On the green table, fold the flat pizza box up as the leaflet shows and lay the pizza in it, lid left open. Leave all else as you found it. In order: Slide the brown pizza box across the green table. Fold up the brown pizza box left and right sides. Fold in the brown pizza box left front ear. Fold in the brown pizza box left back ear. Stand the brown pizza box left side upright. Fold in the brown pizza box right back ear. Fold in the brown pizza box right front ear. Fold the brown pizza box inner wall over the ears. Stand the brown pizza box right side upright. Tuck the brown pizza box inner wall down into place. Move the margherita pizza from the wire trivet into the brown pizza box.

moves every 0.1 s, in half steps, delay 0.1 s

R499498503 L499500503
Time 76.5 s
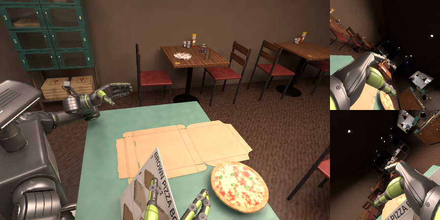C536 R511594313534485593591481463096t515488623i521606624m504606625r487607622l472604602e435668251 L457600421589488456459521411096t515512623i521394624m504394625r487393622l472396602e397664473

R499496503 L499496503
R499488503e500490500 L499490503e502490499
R499478503e500480500 L501478502e502480499
R499468503e498470501 L501468502e500468500
R501460502e500462500 L499460503e500460500
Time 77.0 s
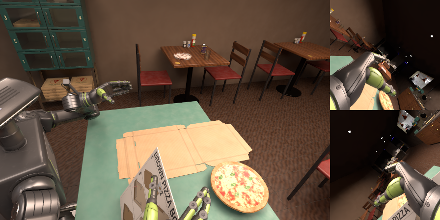C536 R510591313534485593591481463096t515488623i521606624m504606625r487607622l472604602e435666251 L457596421589488456459521411096t515512623i521394624m504394625r487393622l472396602e397662473

R501452502e502456499 L499454503e504454499
R499446504e506452500 L499448503e508452498
R499448504e504454501 L499450503e506452498
R499454503e500458500 L499456503e502456499
R498458501e498460501 L499458503e500460500
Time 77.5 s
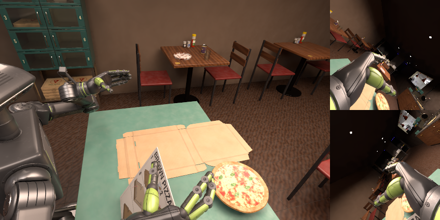C536 R511578313534485593591481463096t515488623i521606624m504606625r487607622l472604602e436654251 L457584421589488456459521411096t515512623i521394624m504394625r487393622l472396602e398650473

R498456501e498458501 L499456503e500458500
R499454503e498456501 L499456503e500456500
R499456503e500456500 L499456503e500456500
R499458503e498460501 L499458503e502458499
R499456503e500460500 L499458503e502458499
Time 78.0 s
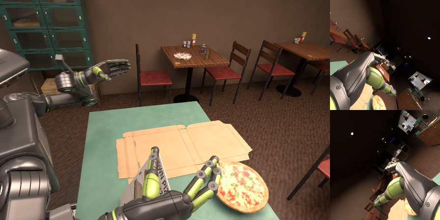C536 R511567313534485593591481463096t515488623i521606624m504606625r487607622l472604602e436642251 L457572421589488456459521411096t515512623i521394624m504394625r487393622l472396602e398638473

R499456503e500460500 L499458503e502460499
R499456503e500458500 L499456503e502458499
R498458501e498460501 L498460501e502460499
R498458501e500460500 L498458501e502460499
R498460501e498462501 L499462503e500462500
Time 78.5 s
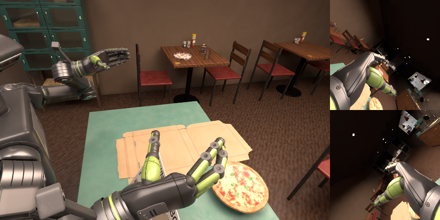C536 R511556313534485593591481463096t515488623i521606624m504606625r487607622l472604602e436631251 L458561421589488456459521411096t515512623i521394624m504394625r487393622l472396602e398627473

R499460503e498462501 L499460503e500462500
R497458503e500460500 L496458501e502460499
R497458503e500460500 L496458501e502460499
R499458503e500460500 L496460501e502460499
R498458501e500462500 L499460503e500460500
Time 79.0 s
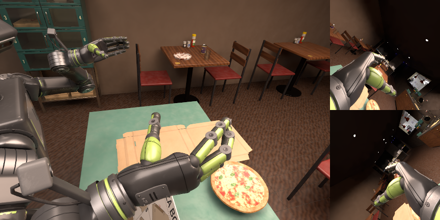C536 R511546313534485593591481463096t515488623i521606624m504606625r487607622l472604602e436621251 L458551421589488456459521411096t515512623i521394624m504394625r487393622l472396602e398616473

R496460501e498462501 L499460503e500462500
R496464501e496466501 L498464501e497466499
R497470503e492468500 L496472501e494472500
R497480503e494478500 L496482501e496482499
Le500492500
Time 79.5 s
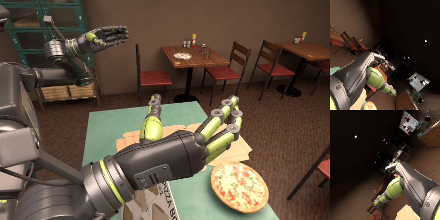C536 R511537313534485593591481463096t515488623i521606624m504606625r487607622l472604602e435611251 L458542421589488456459521411096t515512623i521394624m504394625r487393622l472396602e397607473

R497496499
hold
hold
hold
hold
L499500504503500501500
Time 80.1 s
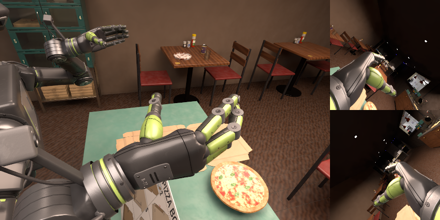C536 R511536313534485593591481463096t515488623i521606624m504606625r487607622l472604602e435610251 L458542421589488456459521411096t515512623i521394624m504394625r487393622l472396602e397606473

L506510506513498507500
L514524512524496511500
L521538519537494518500e467500523
L524554530548494525500e456500526
L528568542555494529500e441498533
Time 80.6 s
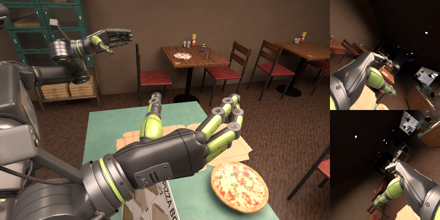C536 R511536313534485593591481463096t515488623i521606624m504606625r487607622l472604602e435610251 L462549424591507459459536416096t515512623i521394624m504394625r487393622l472396602e392605477

L525580553561496533500e427494540
L518588564564498537500e420488538
L510592572564500538500e417486535
L500592580562502537500e413484529
L492590587559504536500e413482523
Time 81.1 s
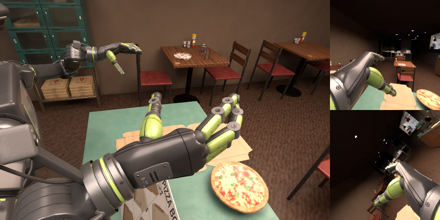C536 R511536313534485593591481463096t515488623i521606624m504606625r487607622l472604602e435610251 L467574441581555479444561444096t515512623i521394624m504394625r487393622l472396602e373603486

L481584588553506534500e415480516
L474572584547506529500e420478512
L471560576539506525500e431480507
L470548566532506521500
L474534552524504516500
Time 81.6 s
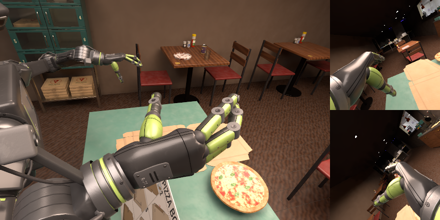C536 R511536313534485593591481463096t515488623i521606624m504606625r487607622l472604602e435610251 L461595463561579504424560475096t515512623i521394624m504394625r487393622l472396602e351598490

L480524538516502510500
L488512521510502505500
hold
hold
hold
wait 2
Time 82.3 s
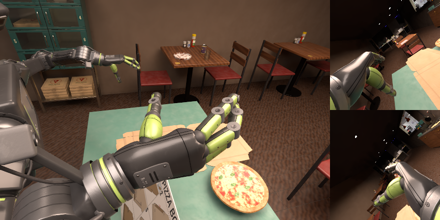C536 R511536313534485593591481463096t515488623i521606624m504606625r487607622l472604602e435610251 L458600471556582512420557483096t515512623i521394624m504394625r487393622l472396602e343596490

L496496501
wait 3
R497498503
R498500507497500499500
R500502513495498497500
R502506520492498496500e512504505
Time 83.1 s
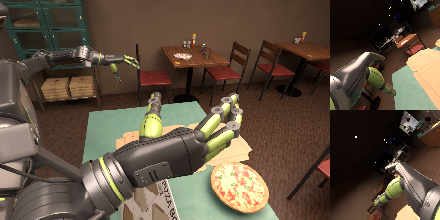C536 R511536314534485593591481463096t515488623i521606624m504606625r487607622l472604602e435610251 L457600471556582512420557483096t515512623i521394624m504394625r487393622l472396602e343595490

R503510529490496495500e517506507
R501512537485496492500e519504509
R501516544482494491500e522502510
R503520549480494490500e524504511
R504524553480494490500e525504513 L498498501
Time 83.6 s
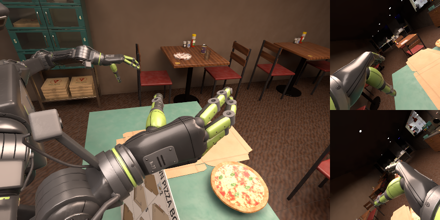C536 R512540322530494595591472470096t515488623i521606624m504606625r487607622l472604602e439611253 L457600471556582512420558483096t515512623i521394624m504394625r487393622l472396602e343596490

R505526555477494488500e528504514
R505528555477494488500e528506516
R507532556478494490500e531508518
R509536556479494492500e531508520
R510540558479494494500e530510522
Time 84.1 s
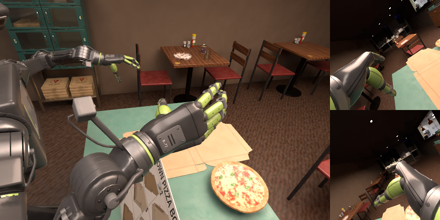C536 R514549337525511596589457482096t515488623i521606624m504606625r487607622l472604602e447612257 L457600471556582512420557483096t515512623i521394624m504394625r487393622l472396602e343595490

R510540558479494494500e531510526
R509542562479494494500e534510527
R506544565479494492500e534508527
R502542566476492491500e534506529
R498540568474492489500e537502530
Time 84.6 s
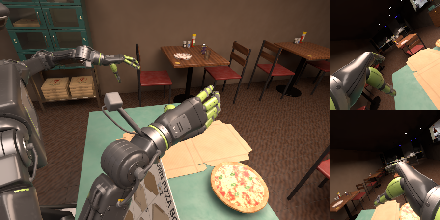C536 R517561353520528594586450496096t515488623i521606624m504606625r487607622l472604602e455614263 L457600471556582512420557483096t515512623i521394624m504394625r487393622l472396602e343596490

R495538571473492488500e537498530
R491538570473490488500e537496530
R488536569474490485500e535494531
R487538567472490484500e534492529
R484536564472490484500e532488530
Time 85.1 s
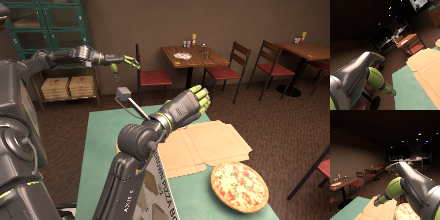C536 R515573372517549586579442517096t515488623i521606624m504606625r487607622l472604602e465614272 L457600471556582512420557483096t515512623i521394624m504394625r487393622l472396602e343596490

R481538558472490484500e530486528
R479538555473492481500e527486525
R480538550473492481500e527484525
R482536543474492483500e524484524
R482534537474492483500e523480520
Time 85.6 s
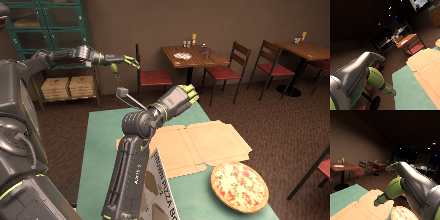C536 R511585387520567572567437540096t515488623i521606624m504606625r487607622l472604602e473610279 L457600471556582512420557483096t515512623i521394624m504394625r487393622l472396602e343595490

R483532533476492482500e521480519
R486530528478492484500e518482517
R486528523479494486500e516484516
R489524518481496487500e514486517
R490520514484496488500e512486511
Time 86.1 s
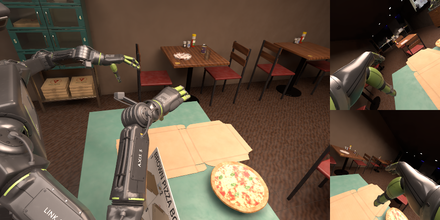C536 R508595395526578557554439558096t515488623i521606624m504606625r487607622l472604602e478605284 L457600471556582512420557483096t515512623i521394624m504394625r487393622l472396602e343595490

R491518511486496490500e509488510
R492512509489496491500e508490506
R494508506492496494500e506492506
R496506501494498495500e503496503
R498502501
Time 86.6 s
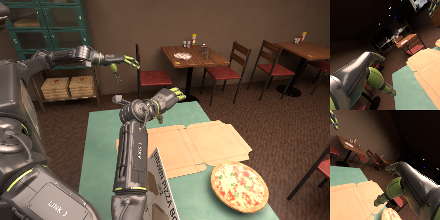C536 R507600398531582548547442567096t515488623i521606624m504606625r487607622l472604602e481602286 L457600471556582512420557483096t515512623i521394624m504394625r487393622l472396602e343596490

hold
R497498499
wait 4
R497496499
R497496497
hold
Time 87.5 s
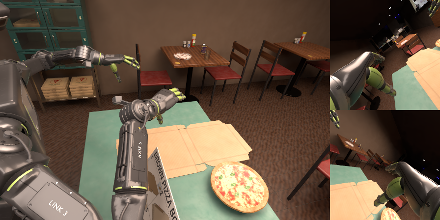C536 R507600398532582548546443568096t515488623i521606624m504606625r487607622l472604602e481602287 L457600471556582512420557483096t515512623i521394624m504394625r487393622l472396602e343595490

hold
hold
B499503498
B495510493
B490520486
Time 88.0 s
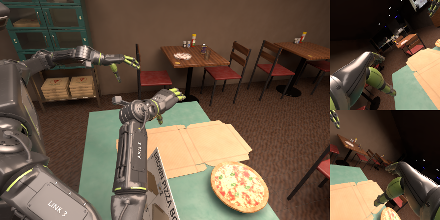C536 R506600397532582548546443567096t515488623i521606624m504606625r487607622l472604602e480602286 L458600471556582512420557483096t515512623i521394624m504394625r487393622l472396602e343595490

B485530479
B480539474
B477546469
B474552464
B473557460
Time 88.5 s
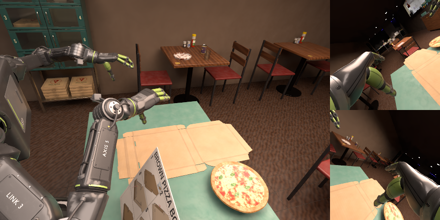C536 R490599396537582545552442563096t515488623i521606624m504606625r487607622l472604602e458602288 L448600474557582507419558491096t515512623i521394624m504394625r487393622l472396602e336595502

B472560459
B471561459
B471560459
B473557460
B475552464
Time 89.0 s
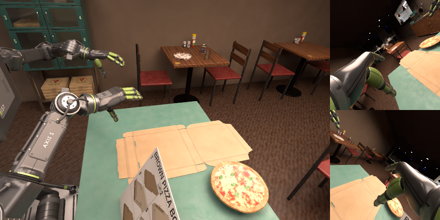C536 R464600398543582538561442554096t515488623i521606624m504606625r487607622l472604602e416602295 L435600481558582498418558503096t515512623i521394624m504394625r487393622l472396602e329596525

B477546468
B481539473
B485530479
B490520486
B494510493
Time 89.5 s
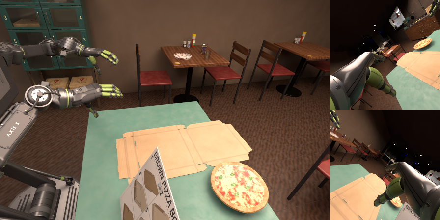C536 R447600401547582534566442548096t515488623i521606624m504606625r487607622l472604602e386602304 L426600487557582491419558512096t515512623i521394624m504394625r487393622l472396602e326596543

hold
hold
hold
hold
hold
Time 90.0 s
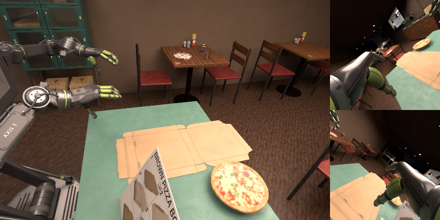C536 R447600400547582533567443547096t515488623i521606624m504606625r487607622l472604602e383602306 L426600486557582491419557512096t515512623i521394624m504394625r487393622l472396602e326596545

hold
hold
hold
hold
Lt507496501i500497499m500499500
